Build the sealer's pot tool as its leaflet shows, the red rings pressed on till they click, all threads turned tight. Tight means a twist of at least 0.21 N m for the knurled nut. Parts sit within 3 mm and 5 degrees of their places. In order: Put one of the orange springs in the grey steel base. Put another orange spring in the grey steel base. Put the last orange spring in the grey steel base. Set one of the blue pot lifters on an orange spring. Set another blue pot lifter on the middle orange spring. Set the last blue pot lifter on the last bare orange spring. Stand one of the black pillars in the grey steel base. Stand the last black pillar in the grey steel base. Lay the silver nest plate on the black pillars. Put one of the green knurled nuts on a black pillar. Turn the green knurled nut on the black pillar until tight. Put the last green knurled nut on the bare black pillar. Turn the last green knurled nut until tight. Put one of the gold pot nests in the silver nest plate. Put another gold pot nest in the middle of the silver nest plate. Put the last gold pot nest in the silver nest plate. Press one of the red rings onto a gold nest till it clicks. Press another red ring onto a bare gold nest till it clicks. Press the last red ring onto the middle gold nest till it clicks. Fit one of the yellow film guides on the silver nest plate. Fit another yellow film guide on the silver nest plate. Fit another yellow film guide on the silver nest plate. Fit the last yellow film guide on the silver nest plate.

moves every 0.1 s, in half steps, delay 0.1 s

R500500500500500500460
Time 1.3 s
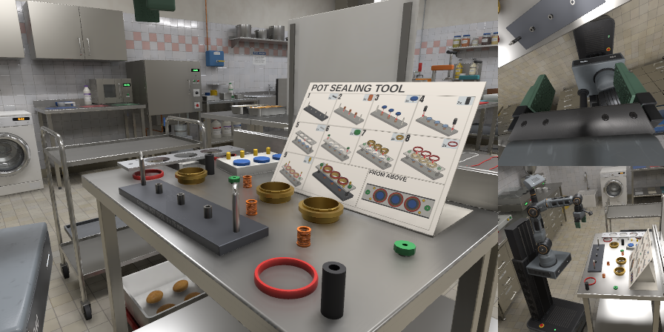C514 R469477390500600501545500411094e409439331

R511508499500498500460
R527522497500496500460
R548540494500496500500
R565554493500494500460
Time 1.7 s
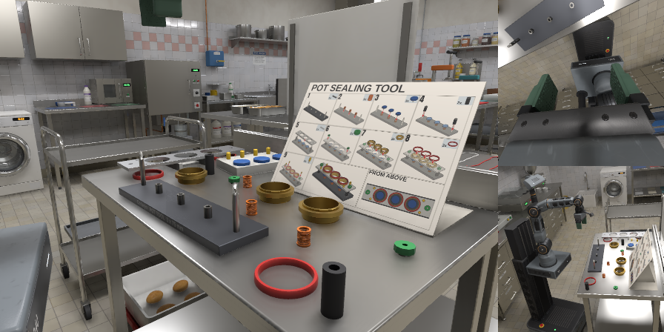C514 R474481390500600501547500412075e412439333

R570568492500492500467
R570578492500492500500
R568584492500492500500
R566586494500492500500
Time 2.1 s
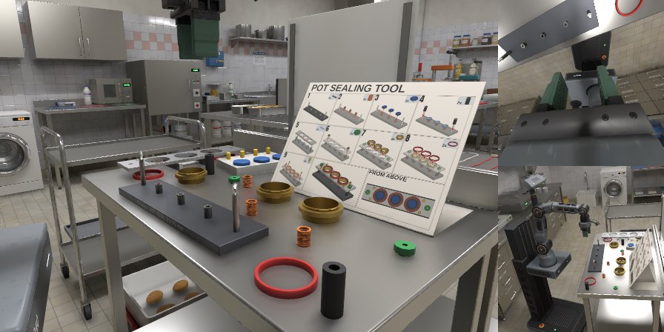C514 R487495388500600501551501414044e418440337

R566586494498492499500
R568584492500494497500
R565584493501494498500
R563586494500492500500
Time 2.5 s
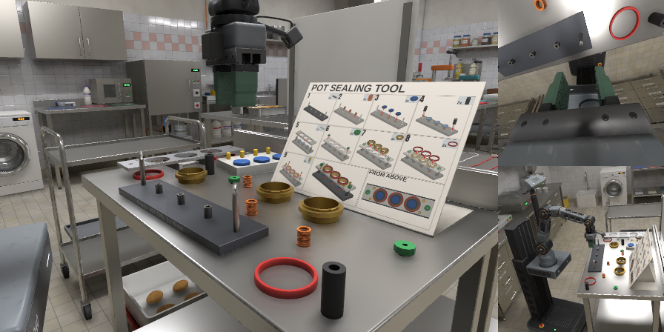C514 R502515387500600500556500417042e432444344

R562588493500492500500
R559590493498494499500
R556592493500494497500
R554594496501494498500
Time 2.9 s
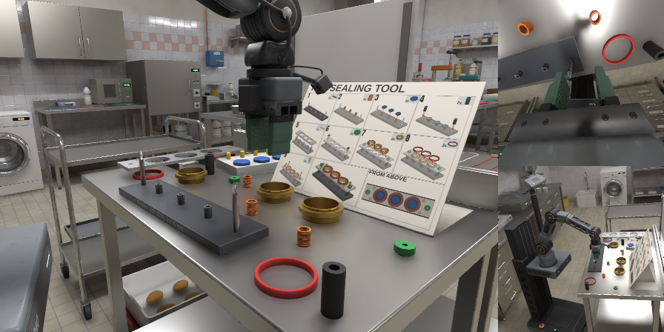C514 R515534386500600500560500420042e446450350

R552594495501494498500
R549592495500494500500
R539578497
R528558498501498498500
